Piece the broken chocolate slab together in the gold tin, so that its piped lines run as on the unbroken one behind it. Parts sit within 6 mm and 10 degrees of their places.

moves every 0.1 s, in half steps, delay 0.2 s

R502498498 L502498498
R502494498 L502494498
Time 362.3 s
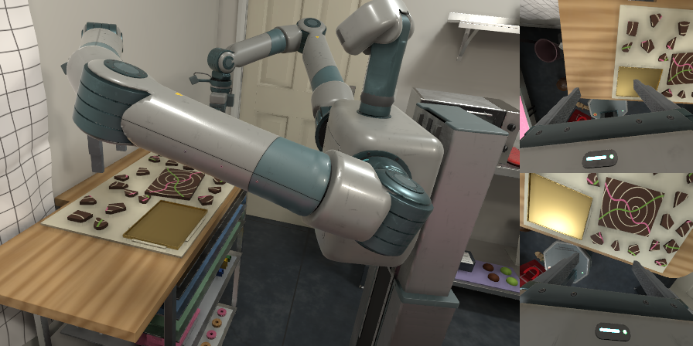C524 R479608546500600500503500600128e549518589 L424592457500600500503500600128e459536379

R502482498e496484499 L504482497e499488504
R504466497e496468499 L504466497e499470504
R504450497e496454499 L504450497e501456504
R504438497e498448498 L504440497e501450506
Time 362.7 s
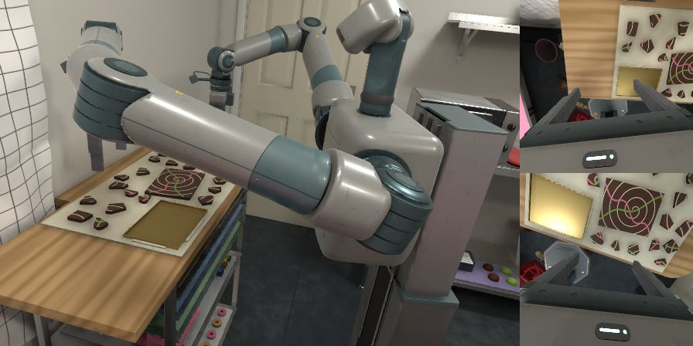C524 R478605546500600500503500600128e549516589 L424590457500600500503500600128e459533379

R502438498e498448498 L502438498e501448506
R502444498e496448499 L502444498e501450506
R502450498e494450499 L502450498e499454504
R502448498e496450499 L502450498e499454504
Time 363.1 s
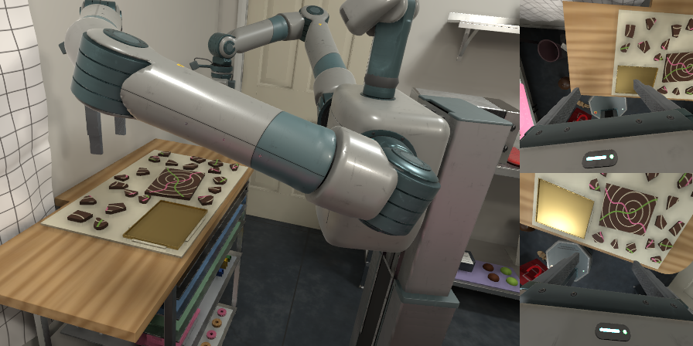C524 R479595546500600500503500600128e549506589 L424579456500600500503500600128e459523380

R504450497e496452499 L504450497e499456504
R504450497e496452499 L504450497e499456504
R504450497e494452499 L504450497e499456504
R502450498e494452499 L502450498e499454504
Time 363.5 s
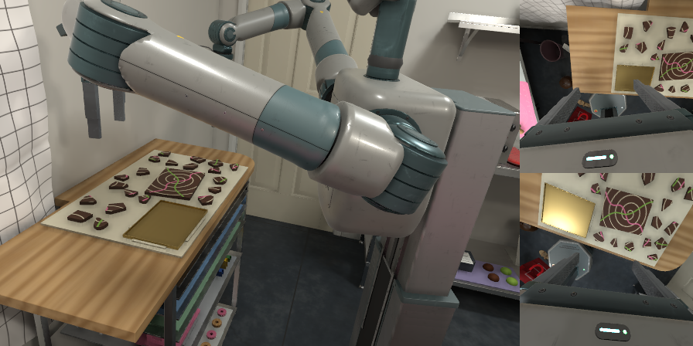C524 R479586546500600500503500600128e550497589 L424570457500600500503500600128e459515379

R502456498e492454501 L502456498e499458504
R502470498e490462501 L502470498e496466503
hold
hold
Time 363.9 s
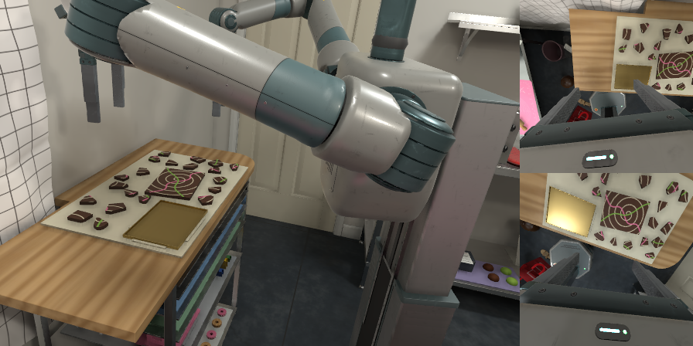C524 R479578546500600500503500600128e549489589 L424562457500600500503500600128e459507379

hold
hold
hold
hold
R504496497 B500494504
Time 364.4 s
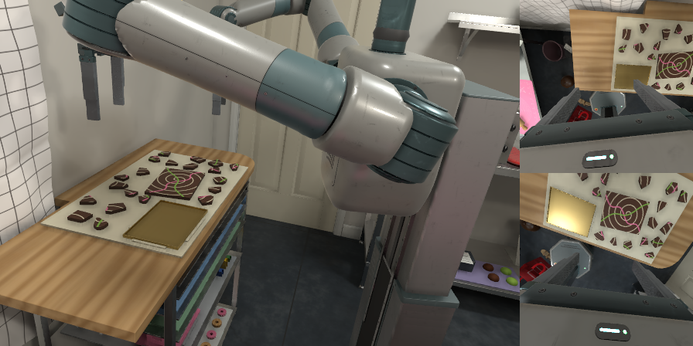C524 R479578546500600500503500600128e549488589 L424562457500600500503500600128e459506379

B500483511
B500470520
B500460527
B500453532
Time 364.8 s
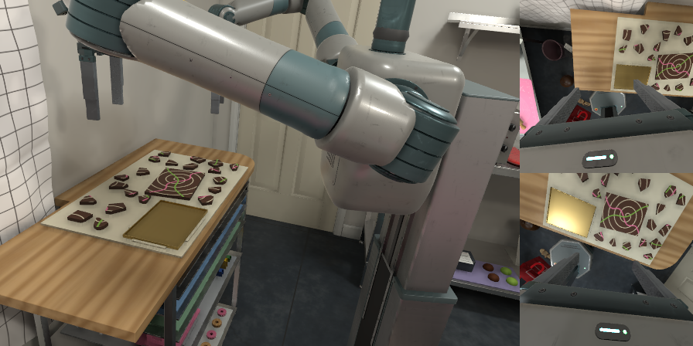C524 R475577548500600500500500600128e544488595 L424562457500600500499500600128e461506382

B500450533
B500452532
B500459528
B500470521
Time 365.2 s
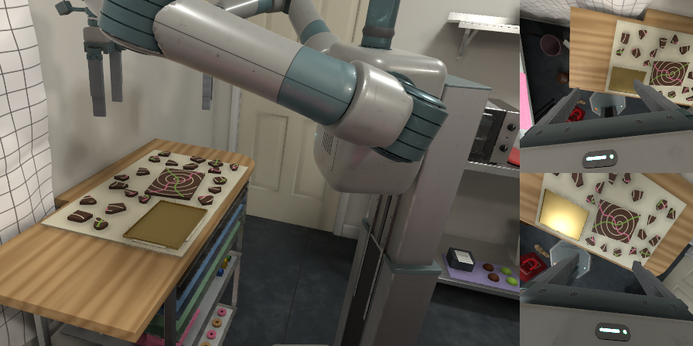C524 R465578561500600500490501599128e529488612 L422562465500600500490500599128e467506392

B500483512
hold
hold
hold
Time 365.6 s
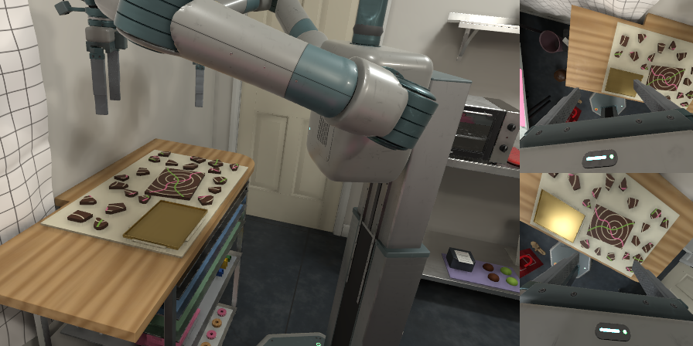C524 R460578564500600500486500599128e521487618 L421563466500600500485500599128e469506395

hold
hold
hold
hold
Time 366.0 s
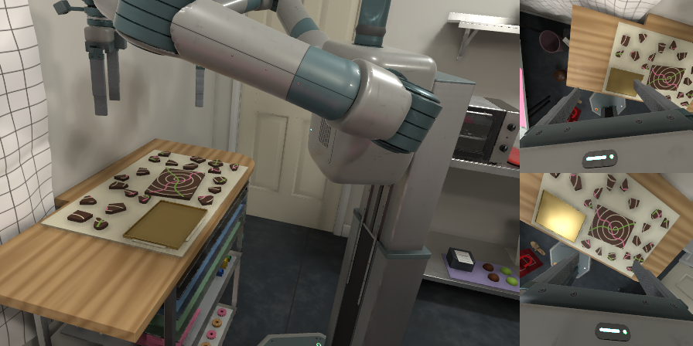C524 R460578564500600500486500599128e522488618 L421562466500600500486500599128e469506396

hold
hold
hold
hold
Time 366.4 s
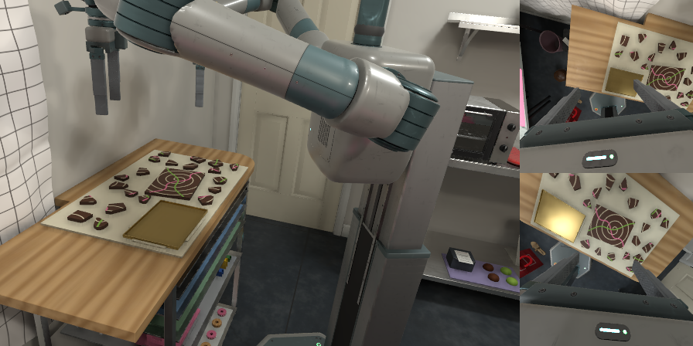C524 R460578564500600500486500599128e522488618 L421562466500600500486500599128e469506396

hold
R505506505500504500460 L505498493
R506520515500510500460 L508498485
R511550539500526500460 L516496466
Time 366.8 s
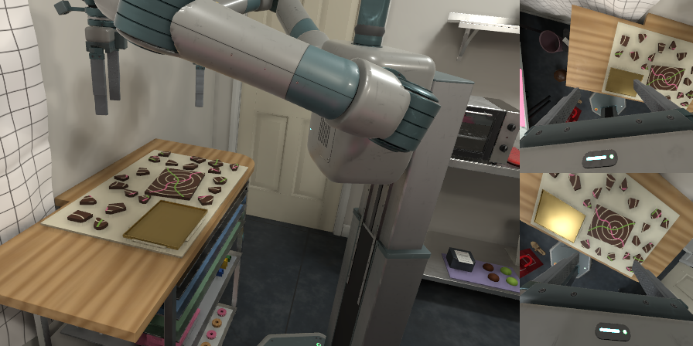C524 R460578564500600500486500599128e522488618 L421562466500600500486500599128e469506396

R515578565500540500471 L523494448
R518604586500552500500 L528494436
R519618598500558502500 L531492429
R522624602502560502500e537570533 L532492425
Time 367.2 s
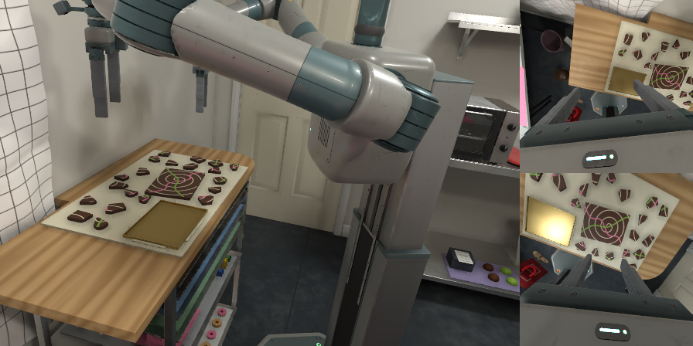C524 R462591575501600499508501600070e526499625 L424562458500600500486500599128e471506387

R522626604502562500500e527546521 L534494423
R522624604504562499500e514530512 L534494423
R522624604504562499500e503532510 L532494423
R522622604502562500500 L530494425
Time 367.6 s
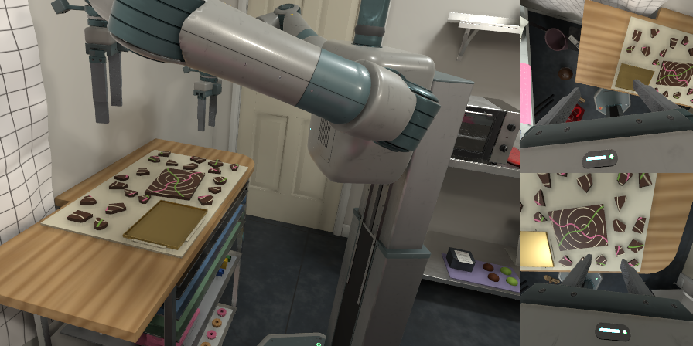C524 R465614593500600499545501589070e532509630 L430561445500600500486500599128e475506373

R522618602502560500500 L531494429e530498439
R521606592502554502500 L528494436
R517592578502546502500 L525494444
R514570561502534502500 L520496455
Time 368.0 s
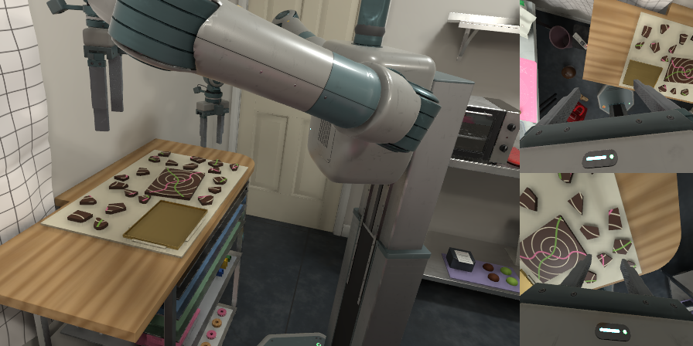C524 R468636611501600499574500567070e532516632 L435560432500600500486500599128e481505361

R510550543502524500500 L516496468
R507528525502516500500 L511498480
R504512512 L507498489
R503502504
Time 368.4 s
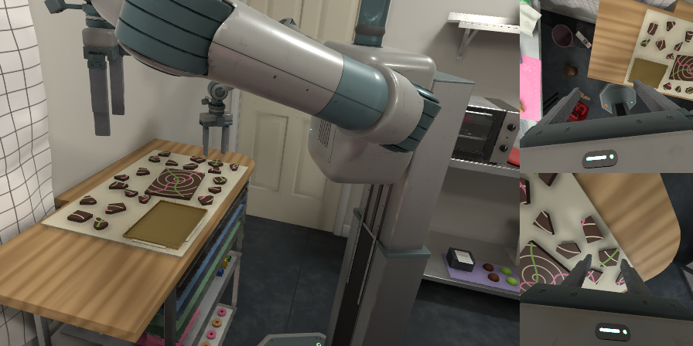C524 R470647620500600499585500552070e532522633 L438560426500600500486500599128e484506355

hold
hold
hold
hold
L503498495
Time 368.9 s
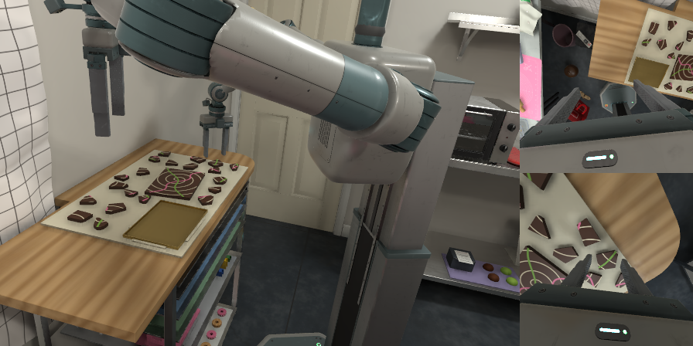C524 R470648621500600500586500551070e532523633 L438560425500600500486500599128e484506355

R504494497 L505498495
hold
hold
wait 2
R502512500
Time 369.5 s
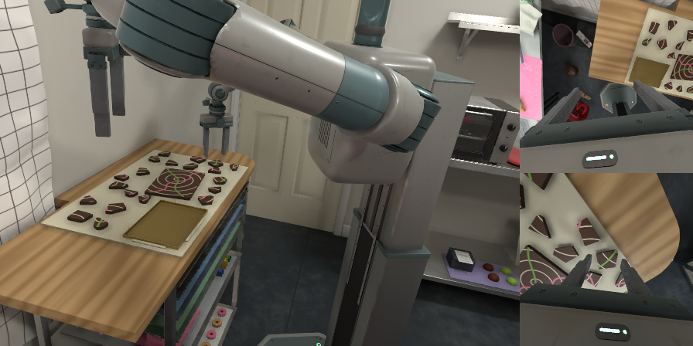C524 R470647621500600500586500551070e532522633 L438560425500600500486500599128e484506355

R502528500 L504498497
R504540499
R504540499
R502534500
R502526500
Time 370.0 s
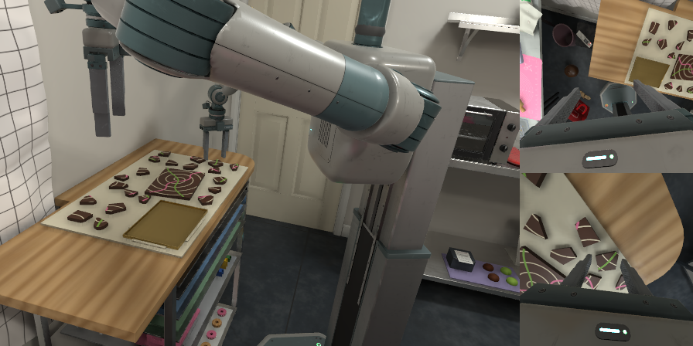C524 R470653621500600500586500551070e532528633 L438560425500600500486500599128e484506355

R502518498
R502512498
R502506500
hold
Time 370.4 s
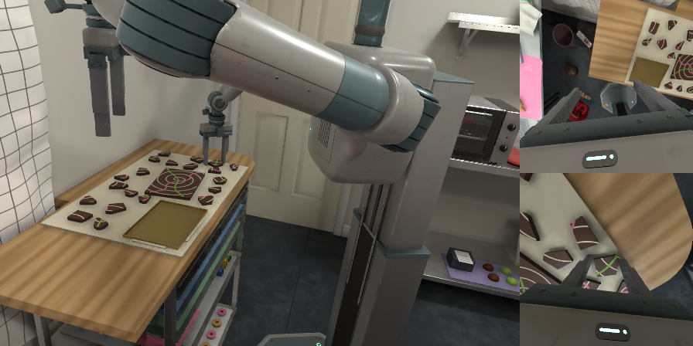C524 R470658621500600499586500551070e532532634 L438560425500600500486500599128e484506355

hold
hold
R502492500
R502482500 L502498500
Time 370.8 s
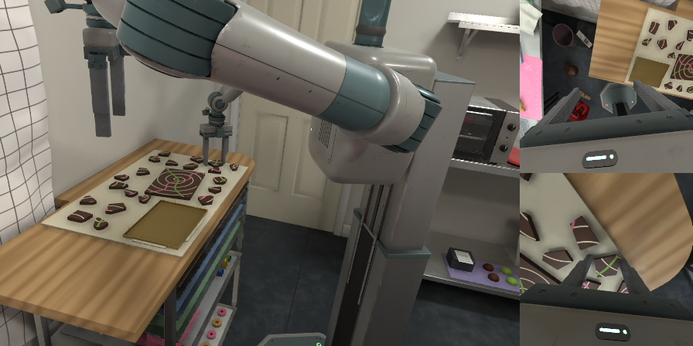C524 R470658621500600500586500551070e532533634 L438560425500600500486500599128e484506355

R502480500
R504484497
hold
hold
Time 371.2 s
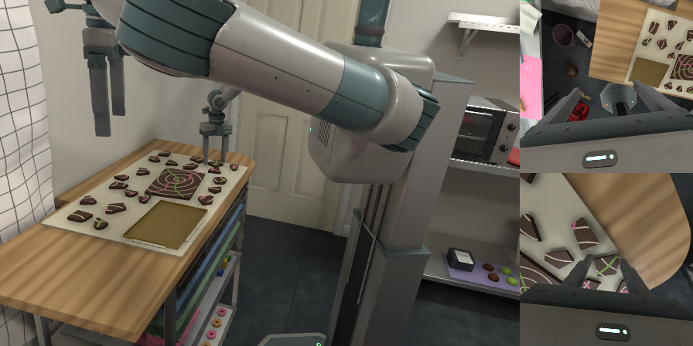C524 R470656621500600500586500551070e532530634 L438560425500600500486500599128e484506355

hold
R502498500500500502484
hold
hold
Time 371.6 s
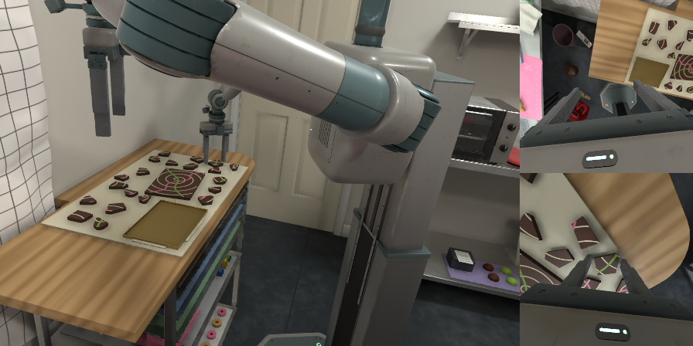C524 R470655621500600500586500551057e532530633 L438560425500600500486500599128e484506355

hold
R502496498502500500495
R502490498
R502480498
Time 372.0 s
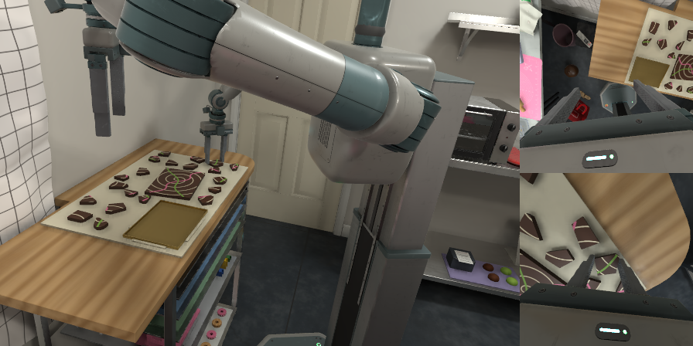C524 R470655621500600500586500551057e532529633 L438560425500600500486500599128e484506355

R502466498500500500500
R503458492
R500458468500498500500
R496464438500494500500
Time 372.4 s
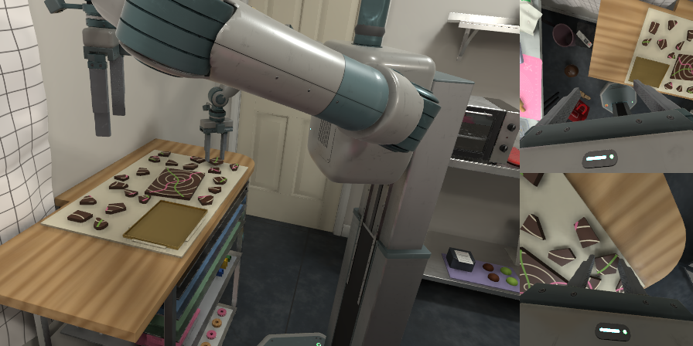C524 R470651621500600500586500551057e532525633 L438560425500600500486500599128e484506355

R490478398500490500500
R490490368498486500500
R488496350498486500500
R487496346500486500500
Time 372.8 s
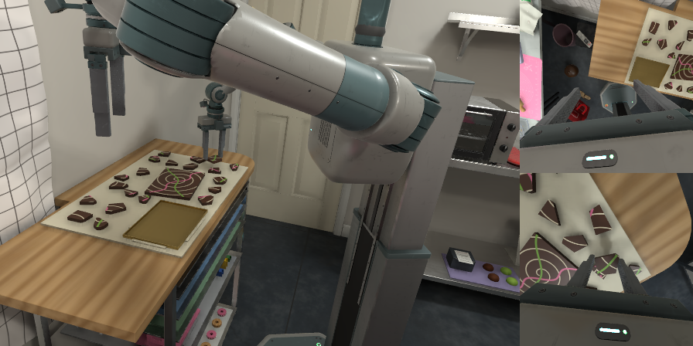C524 R469647605500600500583500556057e531529633 L438560425500600500486500599128e484506355

R485498345500486500500
R485498347500484500500
R485498345500484500500
R487498344500484500500
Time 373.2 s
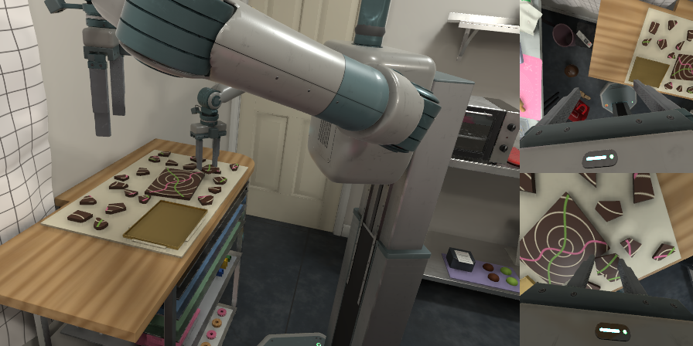C524 R466647577500600500577500563057e529559631 L438559425500600500486500599128e484506355

R487498342500484500500
R487498344500484500500
R487500342500484500500e395590397
R487502342498484500500e382546403
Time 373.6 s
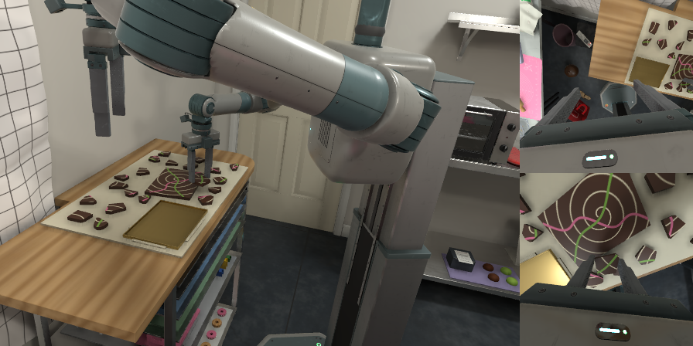C524 R463647549500600500571500571057e515588615 L438560425500600500486500599128e484506355

R487502344498484500500e376516404
R487504346498484500500e377506398
R487504344498484500500e380498389
R487504344498486500500e391498380
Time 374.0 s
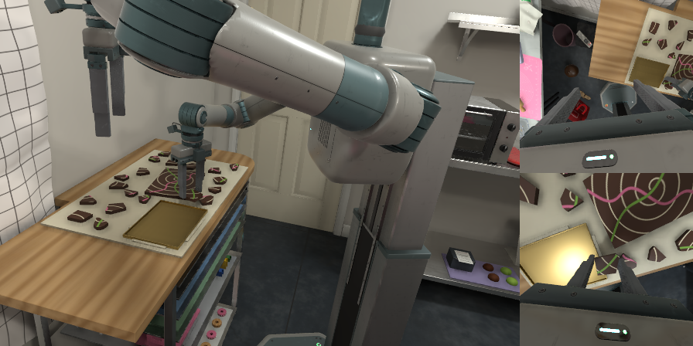C524 R460648521500600500563500578057e493594597 L438560425500600500486500599128e484506355

R487502348498486500500e398490375
R488504354498486500500e418500372
R488504370500486500500e435504380
R491502386498488500500e444490397
